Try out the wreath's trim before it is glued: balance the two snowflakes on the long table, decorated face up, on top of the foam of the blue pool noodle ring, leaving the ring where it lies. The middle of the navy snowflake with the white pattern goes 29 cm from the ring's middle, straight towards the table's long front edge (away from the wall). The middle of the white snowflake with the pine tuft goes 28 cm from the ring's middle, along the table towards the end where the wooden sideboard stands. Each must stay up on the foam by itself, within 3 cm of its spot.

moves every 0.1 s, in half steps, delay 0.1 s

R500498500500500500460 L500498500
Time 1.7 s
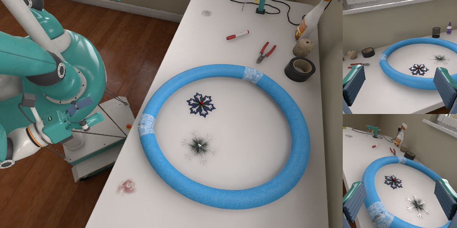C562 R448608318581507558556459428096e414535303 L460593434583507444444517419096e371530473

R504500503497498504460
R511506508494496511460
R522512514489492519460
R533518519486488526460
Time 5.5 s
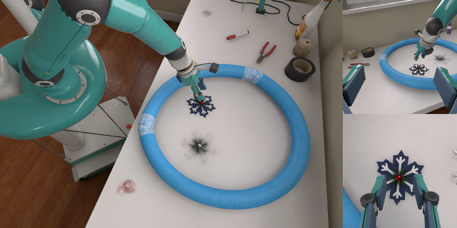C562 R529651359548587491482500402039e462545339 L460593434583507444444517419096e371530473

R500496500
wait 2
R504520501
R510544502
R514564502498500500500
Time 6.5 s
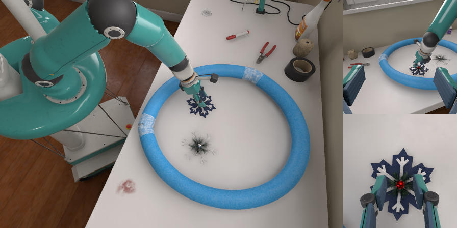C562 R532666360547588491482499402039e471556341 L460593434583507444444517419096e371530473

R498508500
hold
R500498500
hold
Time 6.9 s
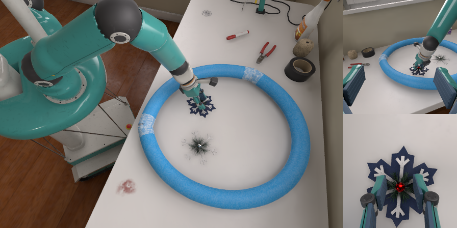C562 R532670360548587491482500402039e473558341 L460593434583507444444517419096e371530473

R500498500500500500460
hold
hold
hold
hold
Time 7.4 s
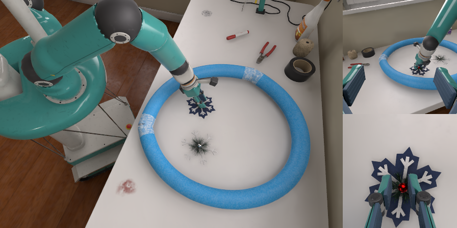C562 R532669360548587491482500402015e473558341 L460593434583507444444517419096e371530473

hold
hold
hold
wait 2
R490480498500504500500
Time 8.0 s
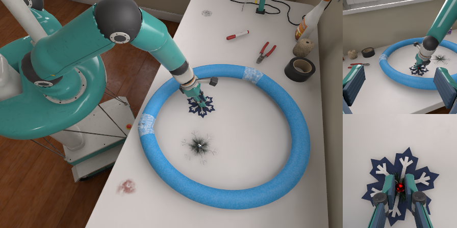C562 R532669360548587491482500402014e473558341 L460593434583507444444517419096e371530473

R480460497500508500500
R466440497500518500500
R450434496500526500500
R436438496498530500500
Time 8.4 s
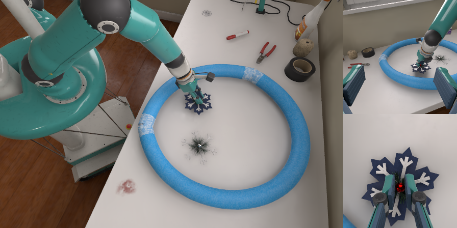C562 R527660359547587487472500404014e468552341 L460593434583507444444517419096e371530473

R428448497498532502500
R422460496500532502500
R416468493500530502500
R414478493500530500500
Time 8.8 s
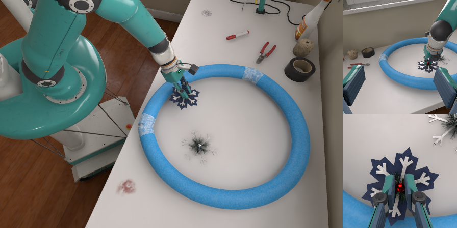C562 R508649359542587475449500414014e456540342 L460593434583507444444517419096e371530473

R412486495500532500500
R410496494500532502500
R414504495500530502500
R430508495500526500500
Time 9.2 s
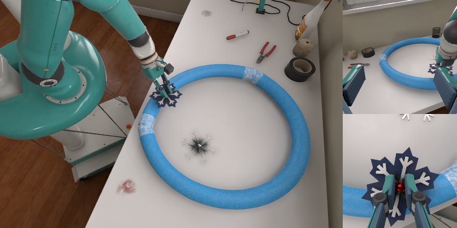C562 R492648358536587467433500426014e452536343 L460593434583507444444517419096e371530473

R450508496498518500500
R472506498500510502500
hold
hold
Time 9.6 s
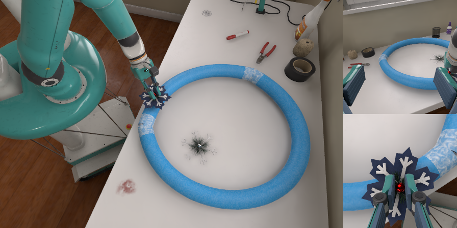C562 R483650357532587463425499434014e451536346 L460593434583507444444517419096e371530473

hold
R502512500
R502524498
R502522498
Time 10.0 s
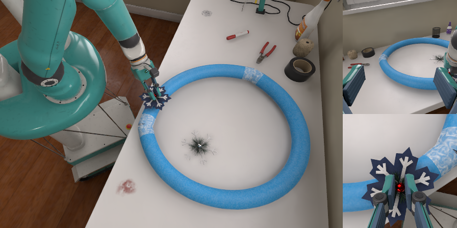C562 R483653357532587463425499434014e454538347 L460593434583507444444517419096e371530473

R500512500
hold
hold
hold
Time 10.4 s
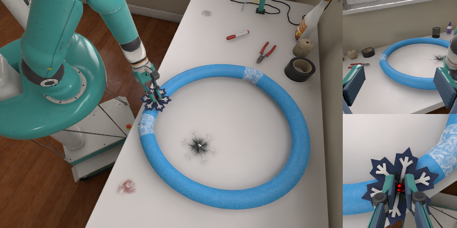C562 R483654357532587463425499434014e455539348 L460593434583507444444517419096e371530473

R500498498500500500526
hold
hold
hold
hold
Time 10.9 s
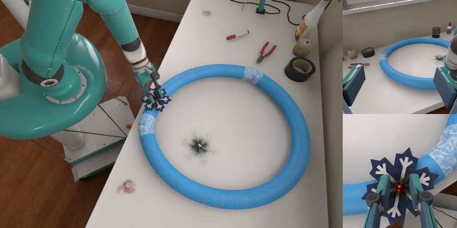C562 R483655357532587463425499434035e455539348 L460593434583507444444517419096e371530473

hold
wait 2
R500476500503494496500
R507454495505488491500
R527452470506494489500
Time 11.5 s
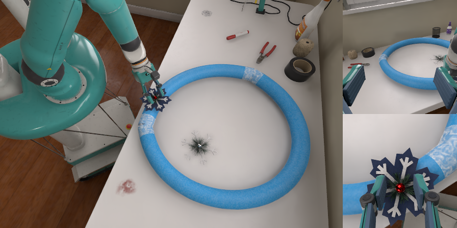C562 R483653357533587464426501433040e453538347 L460593434583507444444516419096e371530473

R551464445505502491500
R565484433501504494500
R569500430
R570508428496502499500
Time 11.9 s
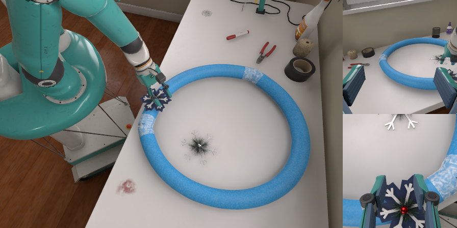C562 R493646347539586467427508432040e447534336 L460593434583507444444517419096e371530473

R568512425494500499500
R568514427492496499500
R567516429492494499500
R569520430490492498500
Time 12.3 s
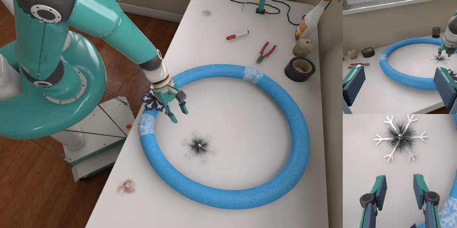C562 R508649331540585465427505431040e452539330 L460593434583507444444517419096e371530473

R565524433490492498500
R551524445492492499500
R536520463494492501500
R519510483
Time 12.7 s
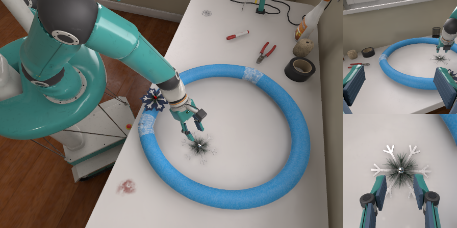C562 R522654317542582462431501427040e458546325 L460593434583507444444517419096e371530473

R507502495
R500498500
hold
hold
hold
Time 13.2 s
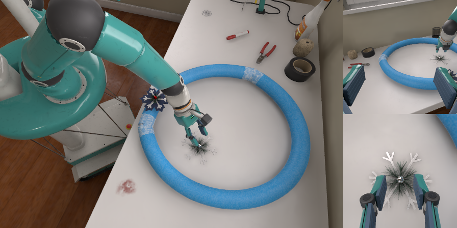C562 R524655314542582461433500426040e460548324 L460593434583507444444517419096e371530473

R505516495
R509534491
R512550490
R509554491
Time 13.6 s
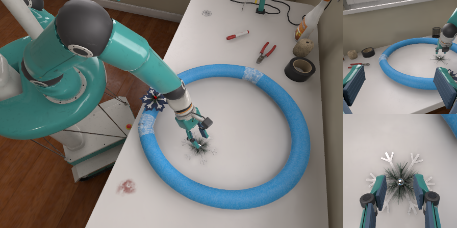C562 R526662313542582461433499426040e464553324 L460593434583507444444517419096e371530473

R505544495
R502530498500500498500
R500516500
R498508500
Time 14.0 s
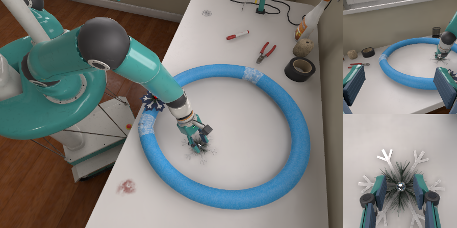C562 R527670312543582461433500426040e468559323 L460593434583507444444517419096e371530473

hold
hold
hold
R500496500500500500460
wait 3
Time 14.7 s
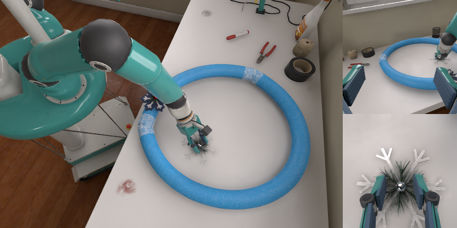C562 R527670312543582461433500426040e469560323 L460593434583507444444517419096e371530473

hold
hold
hold
hold
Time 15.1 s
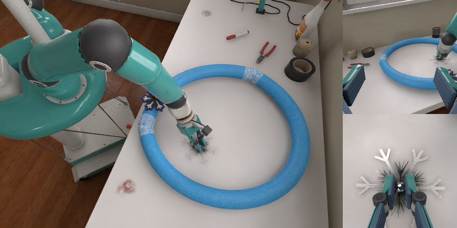C562 R527670312543582461433500426014e469560323 L460593434583507444444517419096e371530473

hold
hold
R499478492
R501454480500502500500
R502436462500504500500
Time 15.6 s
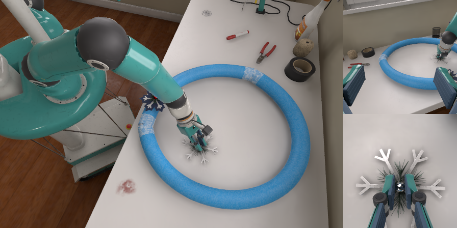C562 R527668311543582461433500426014e468559323 L460593434583507444444517419096e371530473

R503428444500506500500
R503434430500506500500
R504446420500506500500
R505460412500506500500
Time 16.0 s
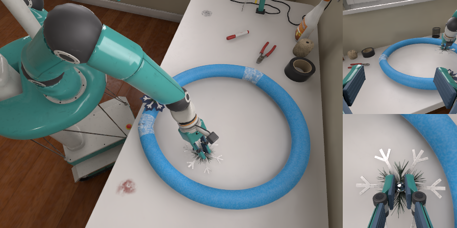C562 R528653296541582459429500429014e458549318 L460593434583507444444517419096e371530473

R506472408500506500500
R507486404498504498500
R506498406498504498500
R504506424498504500500
